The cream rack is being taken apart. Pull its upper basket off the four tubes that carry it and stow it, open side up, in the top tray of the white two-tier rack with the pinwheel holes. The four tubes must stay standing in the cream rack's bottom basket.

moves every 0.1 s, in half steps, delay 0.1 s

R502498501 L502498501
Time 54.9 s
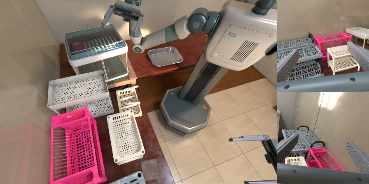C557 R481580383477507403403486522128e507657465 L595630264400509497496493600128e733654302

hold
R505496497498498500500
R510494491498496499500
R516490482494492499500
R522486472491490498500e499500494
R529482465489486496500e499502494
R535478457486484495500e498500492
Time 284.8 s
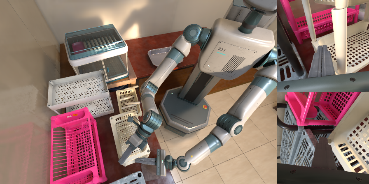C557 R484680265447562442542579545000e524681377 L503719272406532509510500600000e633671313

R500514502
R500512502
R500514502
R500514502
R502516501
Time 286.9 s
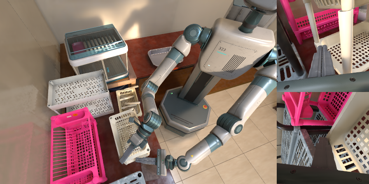C557 R485686266445558439539582542000e525686382 L504718272406532509510500600000e633671313

R502544501
R497544505
R497544507
R500544510
R504544509
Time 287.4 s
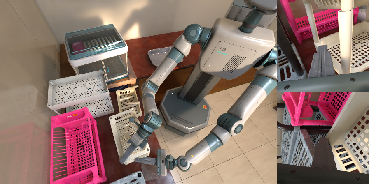C557 R485686266445558439539582542000e525686382 L504718272406532509510500600000e633671313

R506544507
hold
R501544504
L500500500
hold
hold
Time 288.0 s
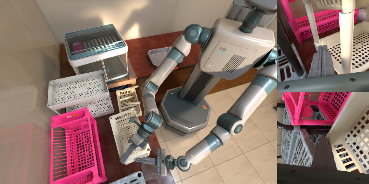C557 R485686267445557439539582542000e526686382 L504718272406532509510500600000e633670313

R502528501505500497500 L502496500500500498500
R502512501502500500500 L502492501
R502496500500500500500 L502490501
R505480505 L503488505
R529458528500500500500 L505490511498502499500
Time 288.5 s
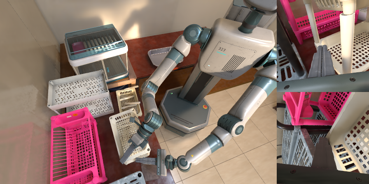C557 R485686266445557439539582541000e525687383 L504718272406533509510500600000e634671312

R554440555497500505500e506516517 L508494517494506499500
R582444579490502511500 L509498521491508498500
R596462593485502514500 L509502522491508498500
R603478597481504517500 L506502517
R605484599479504517500
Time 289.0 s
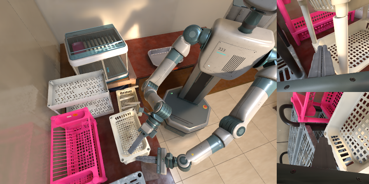C557 R499677280441549436534587535000e528694391 L504718275407534511514504599000e638673311

R608486600477506518500
R605490597475506518500 L505498503
R590512584472506521500
R568534564469506526500
R544554539469506526500
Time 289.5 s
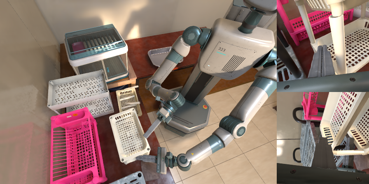C557 R516677296434533432525594521000e535704403 L504718275407535512514505599000e638673311

R525560521471504525500
R514548509479502517500
R507528504488500511500
hold
hold
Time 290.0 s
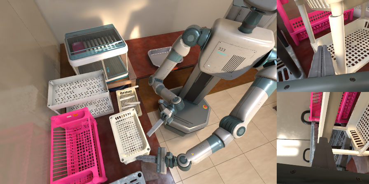C557 R520686300430514430513599506000e543712420 L504718275407535512514505599000e638673311

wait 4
R502498501
R504498501
hold
hold
R502498501500500500540 L491498498500494502500
R502498501500500500540 L481498496500490502500
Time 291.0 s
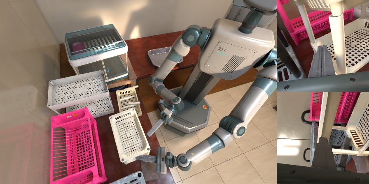C557 R520686300430513430513599506000e543712421 L504718275407535512514505599000e638673311

R502498501500500500540 L481500498500490500500
R497498497500500500520 L489502498
R473502471 L498504499
R441508442499500502500 L502504501
R418514421
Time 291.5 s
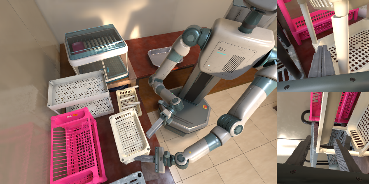C557 R518687298430513430513599506060e543712420 L502719274406534507509505599000e635672313

R410516412
R415514419e461468448
R426512429
R442510444500498502500
R455506455
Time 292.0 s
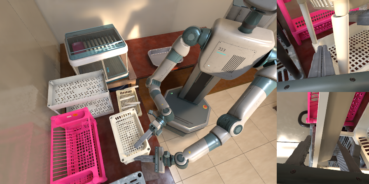C557 R502690282430512430512599505060e537707410 L501719274406534507509505599000e634672313

R471502472 L504500501
hold
R497500495500500500500
hold
R502498500
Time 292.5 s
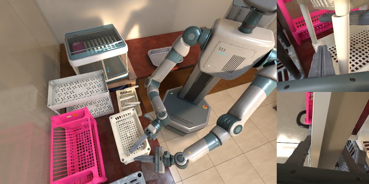C557 R497691277430511430511599505060e534705407 L501719274406534507509505599000e634672313

hold
R502496501500500500460
R502496501500500500460 L505508503
R502496501500500500460 L507516503501500498500
R502496500500500500490 L509524502501500496500
R500494500500500500490 L511532504501498494500
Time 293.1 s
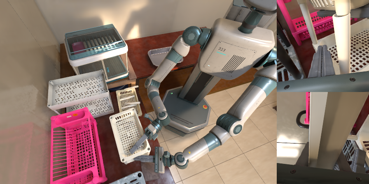C557 R497691278430511430511599505036e534705407 L501719274406534507509504599000e634672313

R500490500498500500490 L513538503500498492500
R500486498497500503500 L514542505
R501482494 L514546507502500489500
R500478490495500505500 L514550507
hold
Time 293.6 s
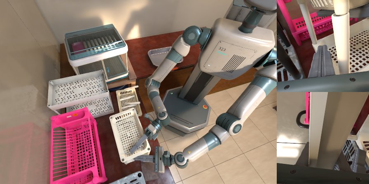C557 R497691277430511430511599505036e535705406 L501719275406533507509504600000e633672314

R500482492
R499486494491500506500
R499488496 L512552509
R499490496490500509500
hold
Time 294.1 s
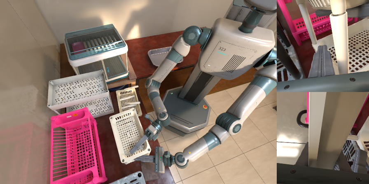C557 R497691277429511430509599506036e535705405 L501719274406532507509504600000e633672314

R499490496
R499490496490500509500
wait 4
R499480494485500506500
R496472491480500501500 L511554510
R495466489475502500500 L511556512
R495462487472502496500 L511558514502500483500
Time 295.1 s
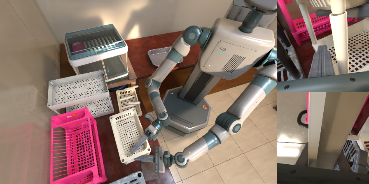C557 R497691277429510430509599505036e535705406 L501719275405532507508504600000e633672315

R496462484
hold
R497464486
hold
R497464488
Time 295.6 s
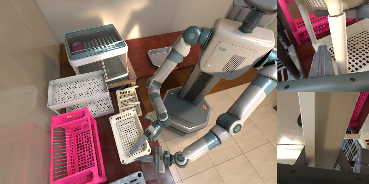C557 R497690276429510431512599501038e537705404 L501719274406532506507504600000e634673314

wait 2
R502466489480498503500 L512562516
R506468490482498500500
R510468491484498500500 L511564514
R514470490 L510564514
R516470490
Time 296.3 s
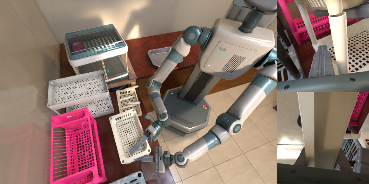C557 R497690276429510431513599501038e537705404 L501719274405532506508504600000e633673314

hold
hold
hold
R503472495484498502500 L516564515
R493472497484496504500 L520564514
R484472502483496508500 L525564511
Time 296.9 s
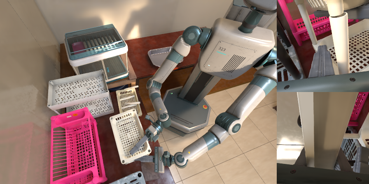C557 R497690276428510431512599501038e537705404 L501719274405532506508504600000e632672315

R479470505484496512500 L527564508
R476466510481498515500 L525566502
R476464512479500515500 L524566496
R479464507479502515500 L522568497
R485464497 L519568502500500482500
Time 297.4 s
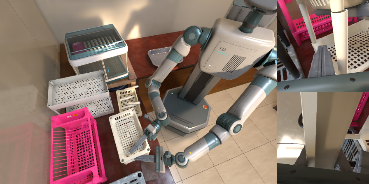C557 R496690277430508429511599500038e536705407 L502719275405531507509503600000e634673314

R487464489 L516568507
R488464484 L516566508
R488464491 L516566507
R485464499 L515566505
R483464508e500504508 L517566502
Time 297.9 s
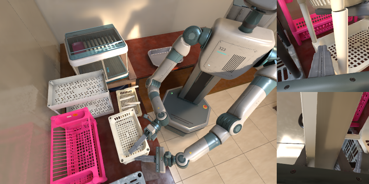C557 R496690277430508429510599501038e536705406 L502719274405532507508503600000e634673314

R482464510 L518566500
R485464506 L518566500
R487464499 L517566502
R489464490 L516568507
R490464486 L514566509
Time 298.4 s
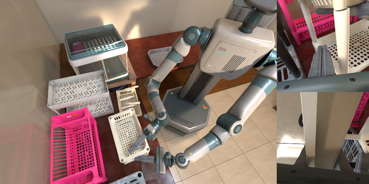C557 R495690277430508429511599500038e535705407 L502719274405531508509503600000e634673314

R489464490 L516566507
R485464499 L515566505
R483464508 L517566502
R482464512 L516566500
R485464506
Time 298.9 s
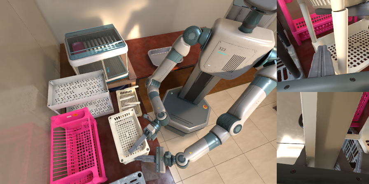C557 R495690277430508429510599500038e535705407 L502719275405531507509503600000e634673314

R487464499 L517568502
R489464490 L516568507
R492464485 L516566508
R489464490 L516566507
R487464497 L515566505
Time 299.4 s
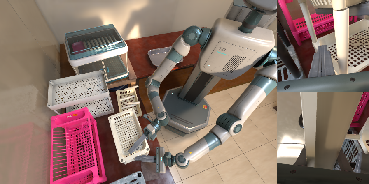C557 R495690277430508429510599500038e535705407 L502719274405531507509503600000e634673314

R486464501
hold
hold
R499508496497498505490
R499508496499498502490
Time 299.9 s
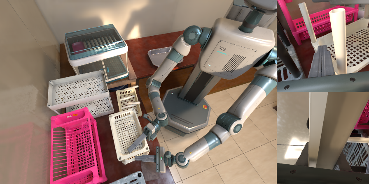C557 R494685277428499430506600492036e536705406 L503719275405532507509503600000e634673314

R499508496499496502490
hold
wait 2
R503510497501498504500 L513554501501500485500
R508512498503498505500 L511540502499500488500
R508518500506498507500 L509528502500500490500
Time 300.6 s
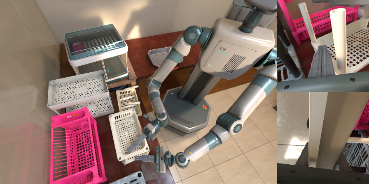C557 R494685277428498430505600492036e536706406 L503719275405532507509503600000e634673314

R508520500 L507514503501500494500
R506516501502500508500 L504504501
R506512499 L502496501499500496500
R504504501499500506500 L502494501
hold
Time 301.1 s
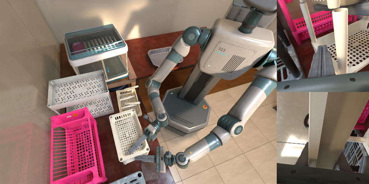C557 R495689277429500430503600497036e536706407 L503719275405532507509503600000e637675313

hold
hold
hold
hold
hold
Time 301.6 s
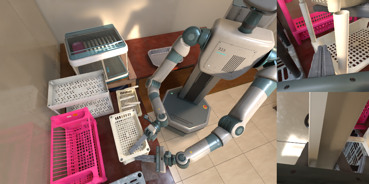C557 R495688277429499429502600496036e536706407 L503719275406533507509503600000e637674312

L502498501
R500502500
hold
L502498501
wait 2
R502502501499500502524 L502490500
R504502501500500500500 L508482498500500498500
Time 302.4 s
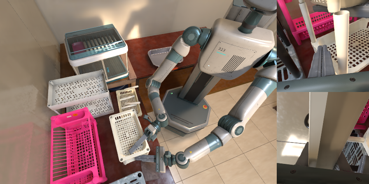C557 R495688277429499429502600496036e536706407 L503719275406533507509503600000e637674312

L536470496
R507498504 L572462493
R532496532 L603462494
R564498561 L620466496
R589498590e529530569 L626470501
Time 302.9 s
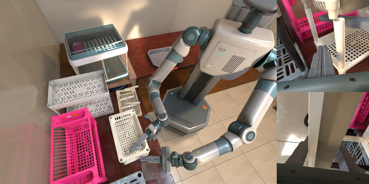C557 R498689278429500429503600497060e537707408 L513713273406534506508504600000e650675304

R602498601 L625476506
R603490605 L615480508
R599480600 L598486508
R575442575 L567488507
R544402547500500502500e498500492
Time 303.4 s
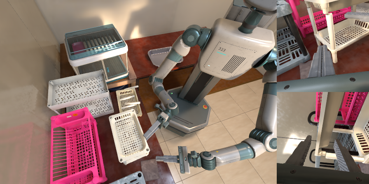C557 R516687297430500429503600497060e543713423 L534709273406534506508504600000e677676294

R505376530506496501500e454476472
R476370528515490503500e415454469
R458378532523484503500e385434482 L502498501
R453392536527480502500
R464422529521484503500
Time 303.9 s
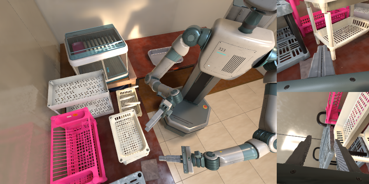C557 R515665304433505426502600505060e535708421 L537709274406534507509504600000e681676294

L502498501
R494482510506496501500
hold
hold
hold
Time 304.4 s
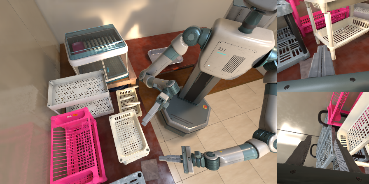C557 R512658307438511423501599513060e523700421 L537709274406534507509504600000e682676294

hold
R500498500500498502500
R496504499504498501500
R486512495511496504500
R478522493517492504500e474482512
R469530491524490507500e464474521
R459538493529486508500e455466527
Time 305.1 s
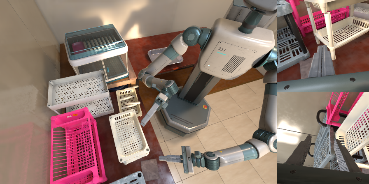C557 R510660306439513422499598518060e520698422 L537709274406534507509504600000e682676294

R448544496534484506500e446456533
R438548500539482507500e439448539
R432546506540480505500e434438544
R426542515540478505500e433430549
R423534522540478503500e430422553
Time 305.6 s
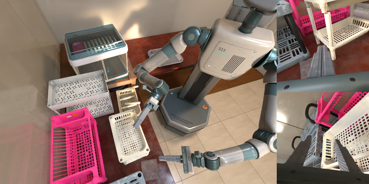C557 R499669305446529421492592539060e510690428 L537709274406534507509504600000e682676294

R419524531539478501500e433416555
R418514538536478498500e437412554
R418500546532478497500e441410557
R423488549528480496500e445410556
R427474550521482495500e453410554
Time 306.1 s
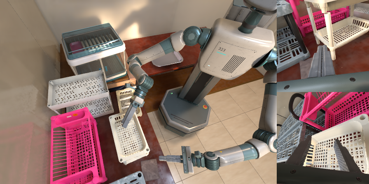C557 R483674311457548423484579559060e497674439 L537709274406534507509504600000e682676294

R433462549517484494500e459412551
R441458547513484493500e468422547
R450454542509486494500e475430541
R459456536507490494500
R468458530503492497500
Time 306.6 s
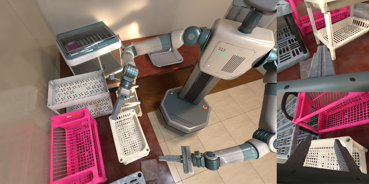C557 R470669320468559426479572566060e489658450 L537709274406534507509504600000e682676294

R478466522
R489476515
R496488507500498500500
hold
hold
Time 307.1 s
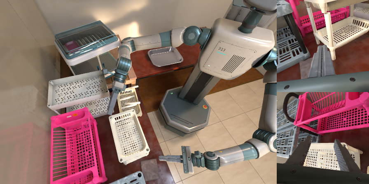C557 R465663324472560425478572566060e487651454 L537709274406534507509504600000e682676294

hold
hold
Re505522486
Re514550474
Re523576460
Re531588450
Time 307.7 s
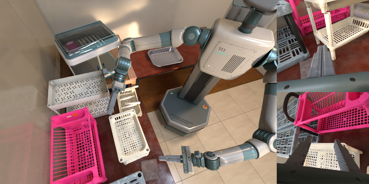C557 R465663324472560425478572566060e488653453 L537709274406534507509504600000e682676294

Re536592442
Re540592435
R502498501e545590428
Re548586423
Re549578419
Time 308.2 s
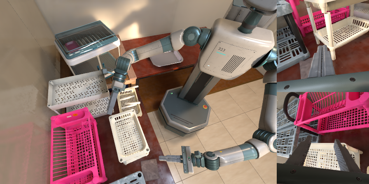C557 R465663324472560425478572566060e495670443 L537709274406534507509504600000e682676294

Re552572414
Re553566410
Re556560407
Re556554405
Re553542410
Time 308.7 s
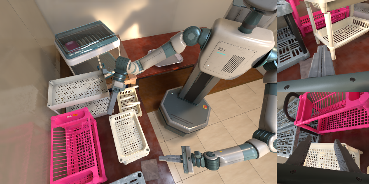C557 R465663324473560425478572566060e505684428 L537709274406534507509504600000e682676294

hold
hold
hold
hold
hold
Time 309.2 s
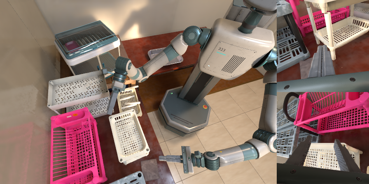C557 R465663324472560425478572566060e511690417 L537709274406534507509504600000e682676294

hold
Le497482488
Le496462476
Le497448468
Le495446468
Le491448471
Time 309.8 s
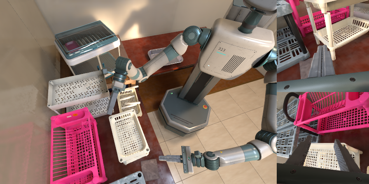C557 R465663324472560425478572566060e511690417 L537709274406534507509504600000e682671291

Le490454476
Le489458480
Le490464484
hold
Le491474490
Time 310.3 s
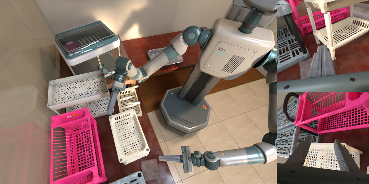C557 R465663324472560425478572566060e511690417 L537709274406534507509504600000e681662286

hold
Le489474490
hold
Le488476493
hold
